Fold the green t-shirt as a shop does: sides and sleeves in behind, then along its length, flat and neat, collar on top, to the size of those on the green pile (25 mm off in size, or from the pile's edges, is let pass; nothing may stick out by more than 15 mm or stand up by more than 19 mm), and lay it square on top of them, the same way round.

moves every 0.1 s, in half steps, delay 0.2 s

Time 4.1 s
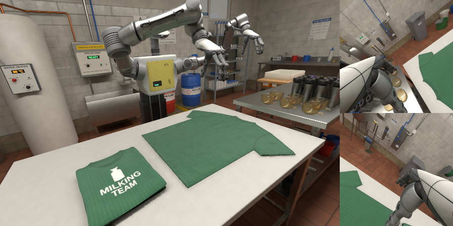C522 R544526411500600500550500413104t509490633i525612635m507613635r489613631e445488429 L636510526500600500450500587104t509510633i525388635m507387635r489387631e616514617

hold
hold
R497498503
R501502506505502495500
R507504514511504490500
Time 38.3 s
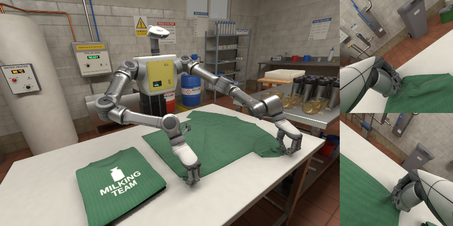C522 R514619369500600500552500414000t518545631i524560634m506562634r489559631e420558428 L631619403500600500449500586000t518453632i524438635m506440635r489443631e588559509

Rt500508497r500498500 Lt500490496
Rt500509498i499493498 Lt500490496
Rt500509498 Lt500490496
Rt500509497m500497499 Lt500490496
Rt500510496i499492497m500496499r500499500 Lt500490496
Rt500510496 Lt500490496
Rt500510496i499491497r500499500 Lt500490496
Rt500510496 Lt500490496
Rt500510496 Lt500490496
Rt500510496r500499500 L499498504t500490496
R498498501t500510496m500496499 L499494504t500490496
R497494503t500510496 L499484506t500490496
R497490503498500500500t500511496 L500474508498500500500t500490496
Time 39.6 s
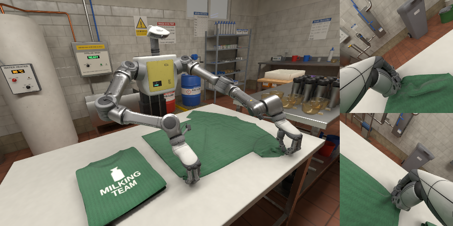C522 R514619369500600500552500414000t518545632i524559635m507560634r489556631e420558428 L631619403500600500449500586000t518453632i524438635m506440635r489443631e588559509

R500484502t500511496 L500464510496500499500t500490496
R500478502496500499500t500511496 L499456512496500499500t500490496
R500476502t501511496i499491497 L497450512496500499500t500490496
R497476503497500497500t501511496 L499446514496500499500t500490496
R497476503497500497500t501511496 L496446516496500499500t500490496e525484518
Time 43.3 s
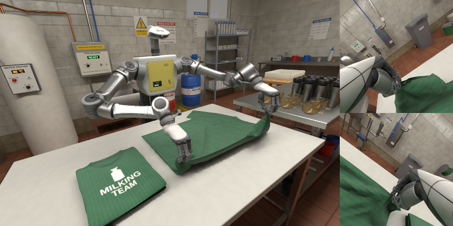C522 R509601378509598485551482416000t518546633i526559635m506558635r489554631e404555429 L619578430509599485449517585000t518453632i524438635m506440635r489443631e614557545

R494496509498500500500t501512495 L493486521t500490496
R491494510t501512495i497490496 L490482526t500490496
R489494512498500500500t501512495 L488480532499500498500t500490496
R489494514498500500500t501512495 L484480535t500490496
R488494516496500499500t501512495 L482480541t500490496
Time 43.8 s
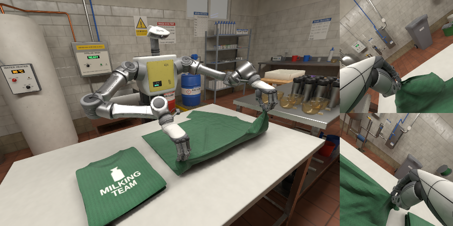C522 R507600379510598484551481416000t518546633i525559635m506558634r489554631e401555430 L618575435509598484449518584000t518453632i524438635m506440635r489443631e616557550

R488492516497500497500t501512495 L481480545498500500500t500490496
R488494518t501512495 L478484548t500490496
R485496519499500498500t501512495e486498505 L476488550t500490496
R485496519496500499500t501512496m500496499e486498505 L474494551498500500500t500490496
R487498522496500499500t501512496e486506507 L473500553t500490496
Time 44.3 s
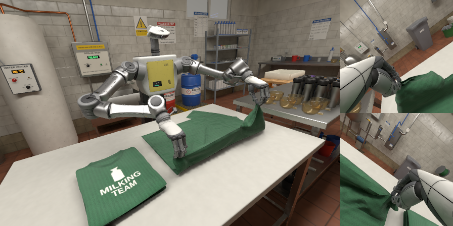C522 R504599384511598482550478416000t518546633i525559635m506558634r489554631e397556432 L612570447510598482450521584000t518453632i524438635m506440635r489443631e618557558

R487500522497500497500t501512495e486512509 L471506555499500498500t500490496
R485502521497500497500t501512495i498489496r500499500e484508508 L471508553t500490496
R485502519495500497500t501512495e486506509 L469512552t500490496
R487504522t501512495 L469516554498500500500t500490496
R487502522497500497500t501513495 L469518554t500490496
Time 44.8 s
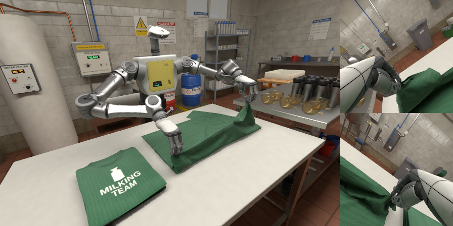C522 R501599388513597478550475417000t518546633i525559635m507557635r489553631e392557434 L605572459512597480450523583000t518453632i524438635m506440635r489443631e619559570

R487502522497500497500t501513495 L471520553498500500500t500490496e498510543
R487504520494500499500t501513495 L472520549t500490496
R487506520494500499500t501513495 L473522547499502498500t500490496
R487508520497500497500t501513495 L473524545t500490496
R490506518497500497500t501513495 L475526544498500500500t500490496
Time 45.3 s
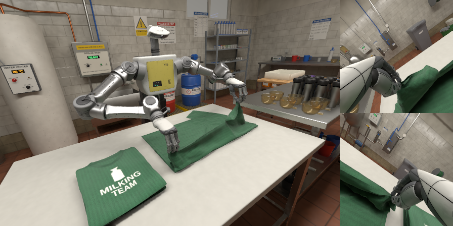C522 R498600393515595474549470418000t518545633i525559635m507557635r489553631e388560437 L598577473513597478450525583000t518453632i524438635m506440635r489443631e618562582

R490508518497500497500t501513495 L474532539498500500500t500490496
R490510518497500497500t501513495 L473534535497500497500t500490496e455586524
R491512514t501513495 L477530528t500491496e397670503
R493510511498500500500t501513495 L484528523t500491496e343708480
R493508511498500500500t501513495 L489528522t500491496e316690463
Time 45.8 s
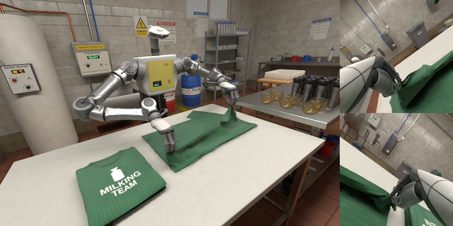C522 R495603397518594471548466419000t518545633i525559635m507557635r489553631e384563440 L591585483515596475451529582000t518453632i524438635m506440635r489443631e606582589

R493510513496500499500t501513495 L486534525499500498500t500490496e295656456
R492514515497500497500t501513495 L481540528t500490497e276624456
R501500502502500500500t501513495 L507502506502500499500t500490497
Rt501513495 Lt500490496
Rt501513495 Lt500491496i499509497
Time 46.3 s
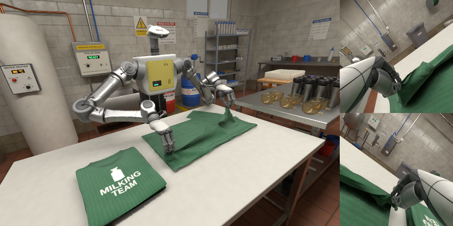C522 R493606400519593470548464420000t518545633i525559635m507557635r489553631e383565442 L590588486516595475452530582000t518453632i524438635m506440635r489444631e582606585

R503496503t501513495 Lt500491496
Rt501513495 Lt500490496
Rt501513495 Lt500490496
Rt501513495 Lt500490497
Rt501513495 Lt500490497
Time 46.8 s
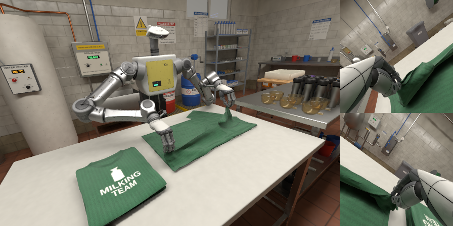C522 R494604399518594471548466419000t518545633i525559635m507557635r489553631e384564441 L590588487516595475452530582000t518453632i525438635m506440635r489444631e583606585

Rt501513495 Lt500490496
Rt501513495 Lt500490496i498510497m500505498
Rt501513495 Lt500490496r500501500
Rt501513495 Lt500490496
Rt501513495 Lt500489496
Rt501513495 Lt500489496m500505498
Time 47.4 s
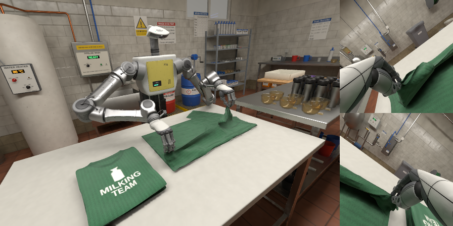C522 R494604399518594471548466419000t518545633i525559635m507557635r489553631e384564441 L591588487516596475452530582000t518453633i525438636m506440635r489444631e583606584

Rt501513495 Lt501489496i499510496
Rt501513495 Lt501489496
R501500502t501513495e501496502 L502500500t501489496e488496506
Rt501513495e503494505 Lt501489496e485490511
Rt501513495e503490507 L500500502t501489496e484484517
Rt501513495e503490507 Lt501489496r500501500e483482521
Rt501513495e504488509 Lt501489496m500506498e482478523
Rt501513495e504486509 Lt501489496e480474524
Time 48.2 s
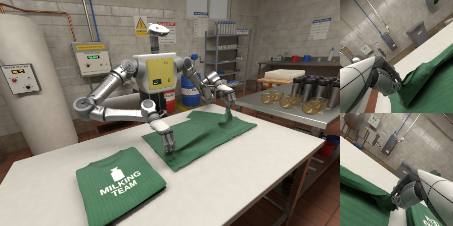C522 R494604399518594471548466419000t518545633i525559635m507557635r489553631e384562442 L591588486516596475452530582000t518453633i525438635m506440635r489445631e579603587

Rt501513495e504484511 Lt501489495e478472526
Rt501513495e506482512 Lt501488495i498511496e477468528
Rt501513495e506482512 Lt501488495e478466526
R498500501498500500500t501513495e506482512 Lt501488495e476466523
Rt501513495e506482512 Lt501488495e477466521
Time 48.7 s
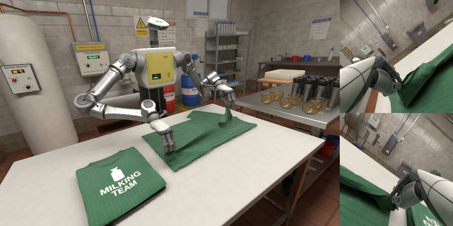C522 R494604399518594471548466419000t518545633i525559635m507557635r489553631e385557445 L591588486516596475452530582000t518453633i525438635m507440636r489445631e574595594

R500498502t501513495e507482512 Lt501488495e478464522
Rt501513495e507482512 Lt501488495e481464520
Rt501513495e508482510 Lt501488495e482468516
Rt501513495e508484508 Lt501488495e485472513
Rt501513495e506486508 Lt501488495e487474511
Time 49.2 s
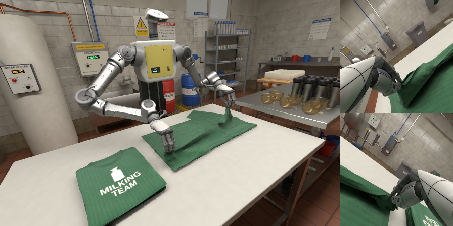C522 R494604399518594470548465420000t518545633i525559635m507557635r489553631e386552449 L591588486516596475452530582000t518453633i525438635m507441636r489445631e568585599

Rt501513495e506488508 L500498502t501488495e490478508
Rt501513495 Lt501488495e490484506
R500496502t501513495 Lt501488495
Rt501513495 Lt501488495
Rt501513495 L500496502t501488495
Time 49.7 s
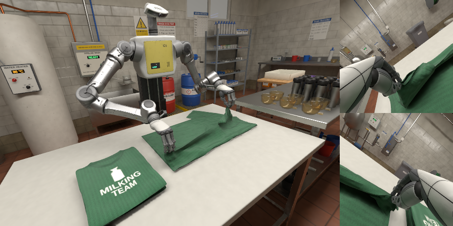C522 R494604399518594470548465420000t518545633i525559635m507557635r489553631e387549451 L591588486516596475452530582000t518453633i525439635m507441636r489445631e565580601

Rt501513495 Lt501488495
Rt501513495 Lt501488495
Rt501513495 Lt501488495
Rt501513495 Lt501488495
Rt501513495 Lt501488495
Rt501513495 Lt501488495
R500498498t501513495 L500498498t501488495 B499500500
R503498495t501513495 L503498495t501488495 B497500500
R506498493t501513495 L504498493t501488495 B494500500
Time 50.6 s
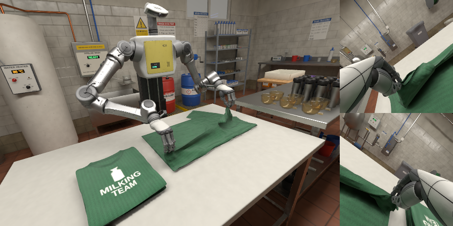C522 R494604399518594470548465420000t518545633i525559635m507557635r489553631e387549451 L591588486516596475452530582000t518453633i525439635m507441636r489445631e566581601

R506496493t501513495 L506498491t501488495 B493500500
R504496491t501513495 L507498489t501488495 B491500500
R508498485t501513495 L508498485t501488495 B490500500
R510498482t501513495 L510498482t501488495 B489500501
R511496480t501513495 L511498480t501488495 B488500501
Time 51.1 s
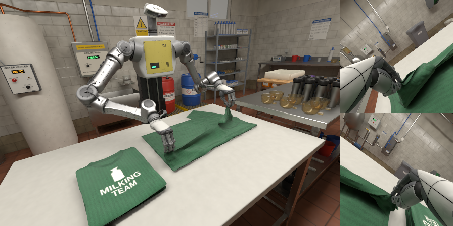C522 R494604399518594470548465420000t518545633i525559635m507557635r489553631e387549453 L591588486516596475452530582000t518453633i525439635m507441636r489445631e565581601

R511498478t501513495 L514498477t501488495 B486500500
R511498478t501513495 L514498477t501488495 B485500500
R513496478t501513495 L514496477t501488495 B485500500
R514496475t501513495 L514496475t501488495 B484500501
R515498473500502500500t501513495e526492486 L515498473t501488495 B483500501
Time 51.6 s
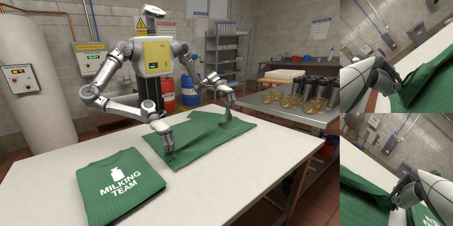C522 R494604399518594470548465420000t518545633i525559635m507557635r489553631e388549457 L591588486516596475452529582000t518453633i525439635m507441636r489445631e564580601

R515498473t501513495 L515498473t501488495 B483500501
R515496473t501513495 L514498475t501488495 B483500500
R512498474t501513495 L515498473t501488495 B483499500
R514496475t501513495 L515498473t501488495 B483499500
R514496475t501513495 L515496473498502500500t501488495 B484500501
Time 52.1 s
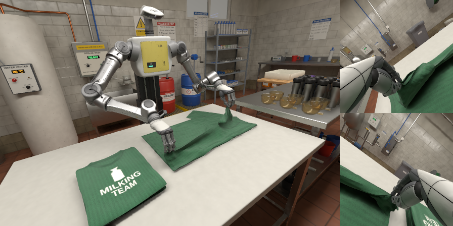C522 R494604399518594470548465419000t518545633i525559635m507557635r489553631e390548461 L591588487516596475451529582000t518453633i525439635m507441636r489445631e562579602

R512498474t501513495 L514498475t501488495 B485500501
R514498477t501513495 L516498477t501488495 B485500500
R513498478t501513495 L513498478t501488495 B486500500
R508498481t501513495 L509498479t501488495 B487500500
R508496483t501513495 L508498481t501488495e513492478 B488500500
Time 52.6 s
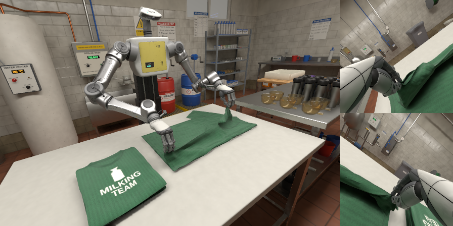C522 R494604399518594470548465419000t518545633i525559635m507557635r489553631e391548466 L591588486516595475452530583000t518453633i525439635m507441636r489445631e561578602

R508496483t501513495 L508498483t501488495 B489500500
R508496485t501513495 L509496488t501488495 B491500501
R507498489t501513495 L507498489t501488495 B493500501
R504500493t501513495 L504498491t501488495 B494500500
R503498495t501513495e510494494 L503498495t501488495 B495500500
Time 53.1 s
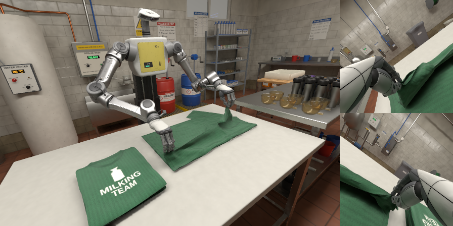C522 R493604399518594470548465420000t518545633i525559635m507557635r489553631e393547469 L590588487516595475452530582000t518453633i525439635m507441636r489445631e560577603

Rt501513495 Lt501488495
Rt501513495 L500498502t501488495
Rt501513495 Lt501488495
Rt501513495 Lt501488495
Rt501513495 Lt501488495
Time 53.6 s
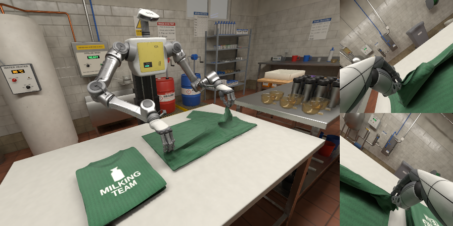C522 R493604400518594470548465420000t518545633i525559635m507557635r489553631e393546470 L590588487516595474452530582000t518453633i525439635m507441636r489445631e560576603

Rt501513495 Lt501488495
Rt501513495 Lt501488495
Rt501513495 Lt501488495
Rt501513495 Lt501488495
Rt501513495 Lt501488495
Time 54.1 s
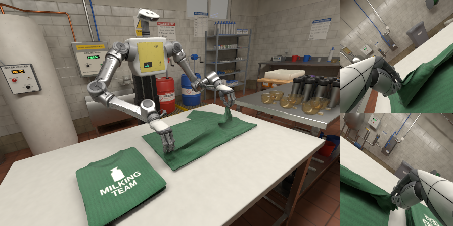C522 R493604400518594470548465420000t518545633i525559635m507557635r489553631e392546470 L590588487516595475452530582000t518453633i525439635m507441636r489445631e560576603

Rt501513495 Lt501488495
Rt501513495 Lt501488495
Rt501513495 Lt501488495
Rt501513495 L500496500t501488495
R500496500t501513495 L503492497t501488495
R501496496t501513495 L506486491502500500500t501488495
R503494495502500500500t501513495 L508480485t501488495
R506492493t501513495 L512472476501500502500t501488495
R507490489501500502500t501513495 L516464469503500503500t501488495
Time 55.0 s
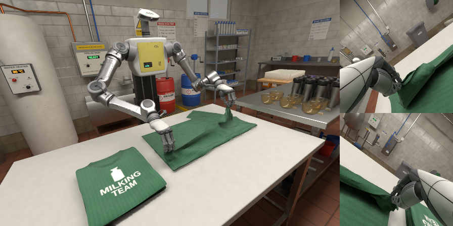C522 R494604399518594470548465420000t518545633i525559635m507557635r489553631e393546469 L591586485516596475452529583000t518453633i525439635m507441636r489445631e561575600

R507490487501500502500t501513495 L519458463503500503500t501488495
R508488485t501513495 L522458460503500503500t501488495
R508490485502500500500t501513495 L522456458505500503500t501488495
R508490485504500501500t501513495 L522456458505498503500t501488495
R509490486503500503500t501513495 L522458460503498503500t501488495
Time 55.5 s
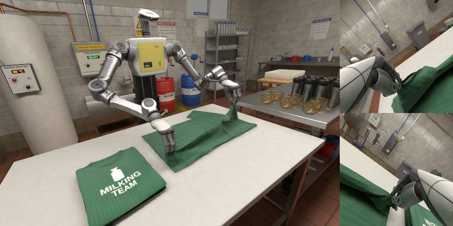C522 R496602396517595472549467419000t518545633i525559635m507557635r489553631e397543467 L596578476513597478451525583000t518453633i525439635m507441636r489445631e568568587

R509490486t501513495 L522460460503500503500t501488495
R509488486501500502500t501513495 L521460462t501488495
R509490486504500501500t501513495 L519460461502500500500t501488495
R509490486504500501500t501513495 L519464461504500501500t501488495
R509492488503500503500t501513495 L519468461503500503500t501488495
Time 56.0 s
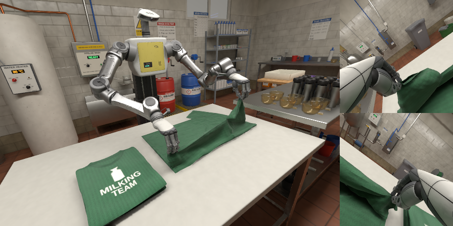C522 R498600391515596475549471418000t518545633i525559635m507557635r489553631e401540464 L602567465511598482450521584000t518453633i525439635m507441636r489445631e572559573

R509496488503500503500t501513495 L519476463t501488495
R509494488t501513495 L518486465502500500500t501488495
R507496487501502502500t501513495 L518498465504500501500t501488495
R507496487503500503500t501513495 L516506465t501488495
R507496489t501513495 L516512467502500500500t501488495
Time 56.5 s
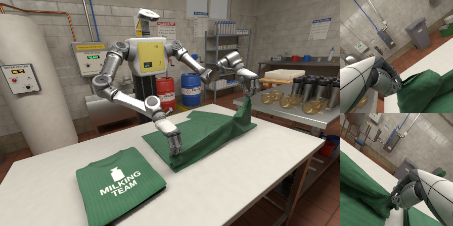C522 R501599387513597478549474417000t518545633i525559635m507557635r489553631e406537463 L608562453508599486450516585000t518453633i525439635m507441636r489445631e574550562

R504498493502500500500t501513495 L515516473t501488495
R505496495t501513495 L511518478500500500500t501488495
R503496495502500500500t501513495e522488495 L508518483t501488495
Rt501513495 L507514489500500500500t501488495
R500496500t501513495 L503506495t501488495
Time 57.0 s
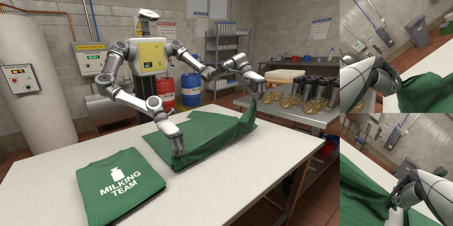C522 R503599384512597480550477417000t518545633i525559635m507557635r489553631e410535461 L612567446507599488450514585000t518454633i525439635m507441636r489445631e572545556

R500498502t501513495 L500502498t501488495
Rt501513495 Lt501488495
Rt501513495 Lt501488495
Rt501513495 Lt501488495
Rt501513495 Lt501488495
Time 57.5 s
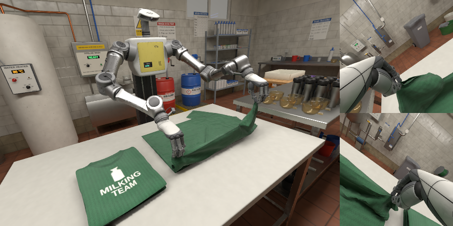C522 R503599384512597481550477417000t518545633i525559635m507557635r489553631e411534461 L612568444508599488450514585000t518454633i525439635m507441636r489445631e572545555

Rt501513495 Lt501488495
Rt501513495 Lt501488495
Rt501513495 Lt501488495
Rt501513495 Lt501488495
Rt501513495 L500496502t501488495e522480503
Rt501513495 Lt501488495e544462514
R500496502t501513495 Lt501488495e551450518
Rt501513495 Lt501488495e550444516
Rt501513495 L499496504500500502500t501488495e546440513
Rt501513495 Lt501488495e541436508
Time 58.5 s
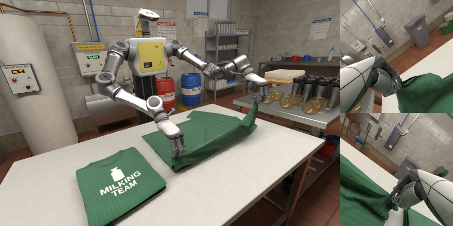C522 R503599384512597481550477417000t518545633i525559635m507557635r489553631e411534461 L612568444508599488450514585000t518454633i525439635m507441636r489445631e582536559

Rt501513495 Lt501488495e534436504
Rt501513495 L499498504t501488495e531432501
Rt501513495 Lt501488495e526432496
Rt501513495 Lt501488495e519434490
Rt501513495 Lt501488495e513432489
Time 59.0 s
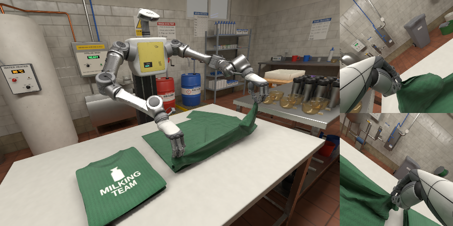C522 R503599384512597481550477417000t518545633i525559635m507557635r489553631e411534461 L612568444508599488450514585000t518454633i525439635m507441636r489445631e592519562

Rt501513495 Lt501488495e508436483
Rt501513495 L502496500t501488495e501456480
R500498500t501513495 L501498494t501488495
R501498496t501513495 L508498485t501488495
R504498493t501513495 L509500478498500500500t501488495
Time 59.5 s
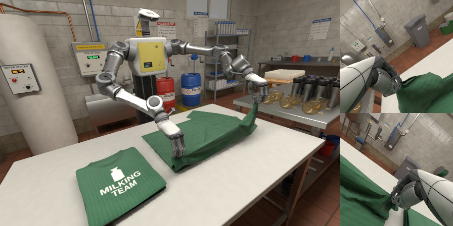C522 R503599384512597481550477417000t518545633i525559635m507557635r489553631e411534461 L613568444507599488450514585000t518454633i525439635m507441636r489445631e595506561

R506500491t501513495 L513500470t501488495
R507502489t501513495 L515502464497500497500t501488495
R507504489t501513495 L515504464t501488496
R507502489t501513495 L514506466t501488496
R507502489t501513495 L516506469497498497500t501488495
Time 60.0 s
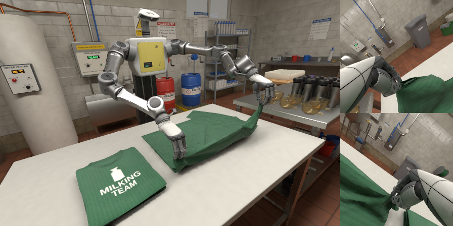C522 R505600381512597481550477417000t518545633i525559635m507557635r489553631e415534461 L617569436508599486450516585000t518454633i525439635m507441636r489445631e589508552

R507504489t501513495 L515508471495498497500t501488495
R507506489t501513495 L515516471493500496500t501488495
R507508489498500500500t501513495 L513522472493500496500t501488495
R506510491t501513495 L512526476493500494500t501488495
R504510493496502499500t501513495 L508526483495500495500t501488495
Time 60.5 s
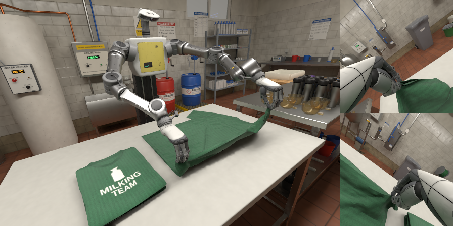C522 R507602377512597481550477417000t518545633i525559635m507557635r489553631e422535462 L621573427509598483450519584000t518453633i525439635m507441636r489445631e578513541

R503506495t501513495 L497532493499500498500t501488495e417512442
R500504498t501513495 L496516501497500497500t501488495e433496445
Rt501513495 L500486502t501488495e454492467
Rt501513495 L498482508497498497500t501488495e481496483
Rt501513495 Lt501488495e495504495
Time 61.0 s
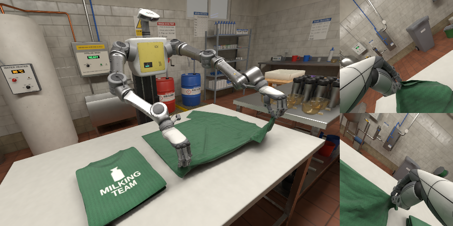C522 R509604374512597479549476417000t518545633i525559635m507557635r489553631e426536464 L624580421512597479451524584000t518453633i525439635m507441636r489445631e562514528

R499496504t501513495 Lt501488495
Rt501513495 Lt501488495
Rt501513495 Lt501488495
Rt501513495 Lt501488495
Rt501513495 L493494513t501488495
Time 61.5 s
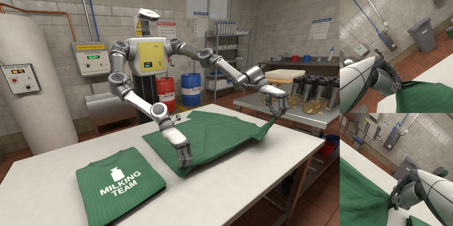C522 R509604374512597479549475417000t518545633i525559635m507557635r489553631e426536464 L624579421512597479450524583000t518454633i525439635m507441636r489445631e562514528

R497496505t501513495 Lt501488495
Rt501513495 Lt501488495
Rt501513495 Lt501488495
R497498505t501513495 Lt501488495
Rt501513495 Lt501488495
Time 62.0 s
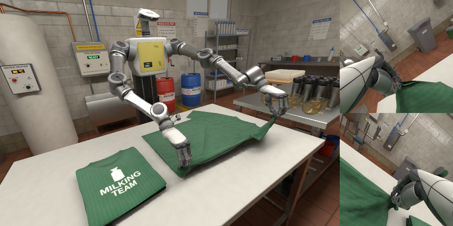C522 R509604375512597479549475417000t518545633i525559635m507557635r489553631e426536464 L624579421512597479450524583000t518454633i525439635m507441636r489445631e562514528

Rt501513495 Lt501488495
Rt501513495 Lt501488495
Rt501513495 Lt501488495
Rt501513495 Lt501488495
Rt501513495 Lt501488495
Rt501513495 Lt501488495
Rt501513495 Lt501488495e507498504
R499496506t501513495 L493492513t501488495e525488514
R496496507t501513495 L492492517t501488495e544478523
R496494509t501513495 L491494522500500500500t501488495e548470530
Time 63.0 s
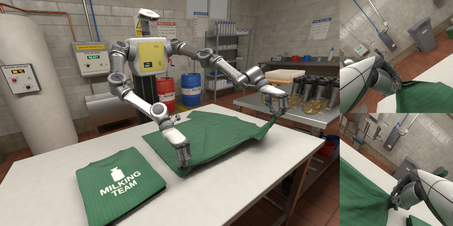C522 R508604375512597479549475417000t518545633i525559635m507557635r489553631e425536464 L624579421513597479450524583000t518454633i525439635m507441636r489445631e564513529

R495494511t501513495 L486496532t501488495
R492494515t501513495 L482496535t501488495
R490494516t501513495 L480496541501500502500t501488495
R490494518498498500500t501513495 L477498544t501488495
R489496520t501513495 L477496546t501488495
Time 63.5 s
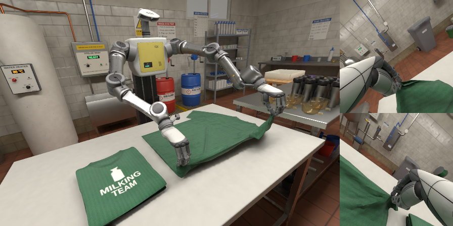C522 R507604377512597479549475417000t518545633i525559635m507557635r489553631e421537463 L622578425513597480450524583000t518454633i525439635m507441636r489445631e579504539

R487496522499500498500t501513495 L476498548501500502500t501488495
R487496522t501513495 L476498550t501488495
R486498523499500498500t501513495 L474498551501502502500t501488495
R486498523t501513495e483504502 L474500551503502503500t501488495
R486498523498500500500t501513495e483502502 L474500549t501488495
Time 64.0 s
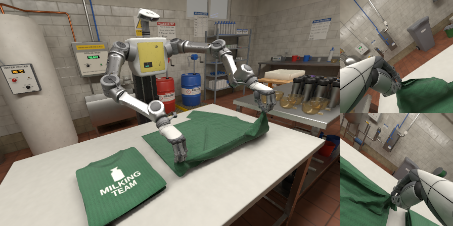C522 R505603381514596478549474417000t518545633i525559635m507557635r489553631e413539464 L616578437512597481450523583000t518454633i525439635m507441636r489445631e590500552

R487498522498500500500t501513495 L474502549501500502500t501488495
R485502521496500499500t501513495 L474510549500500502500t501488495e518500535
R486502523497500497500t501513495 L474516549498500500500t501488495e516510528
R486506523497500497500t501513495 L474524549t501488495
R487504522497500497500t501513495 L472530549498500500500t501488495
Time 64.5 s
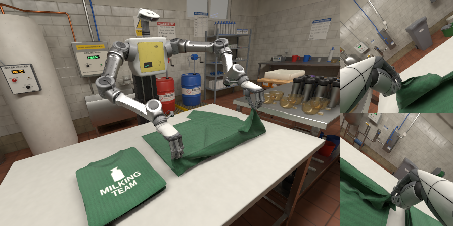C522 R501603387514596475549471418000t518545633i525559635m507557635r489553631e406541465 L610579449511597481450522584000t518454633i525439635m507441636r489445631e597499563

R486508523497500497500t501513495 L474536549498500500500t501488495
R487506522497500497500t501513495 L474538549498500500500t501488495
R487508522t501513495 L475536547496500499500t501488495
R489508520496500499500t501513495 L473538547t501488495e505530524
R489510520497500497500t501513495 L473536547499500498500t501488495
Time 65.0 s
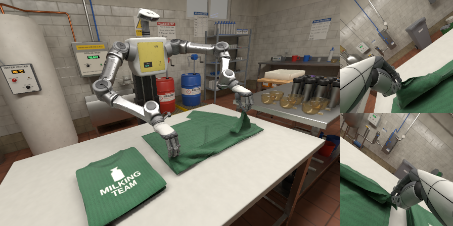C522 R498605392517595472548467419000t518545633i525559635m507557635r489553631e400546468 L602589463513597478450525583000t518454633i525439635m507441636r489445631e600507573

R490508518t501513495 L473532545499500498500t501488495
R490508518498498500500t501513495 L473532545496500499500t501488495
R490508518498500500500t501513495 L473530545t501488495
R490510518499500498500t501513495 L473532545498500500500t501488495e499526520
R490508516499500498500t501513495 L476530542499500498500t501488495e498524518
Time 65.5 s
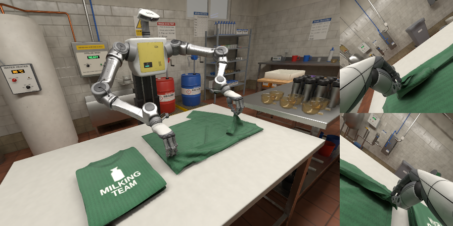C522 R496608396518594470548465420000t518545633i525559635m507557635r489553631e396550471 L596597473514596476451528582000t518454633i525439635m507441636r489445631e602514582

R491508514498500500500t501513495 L477530538499500498500t501488495e498524518
R492508515498500500500t501513495 L480526534498500500500t501488495e497524514
R495506513t501513495 L483522529498500500500t501488495
R494504509498500500500t501513495 L486518525t501488495
R494504507t501513495 L487514520498502500500t501488495
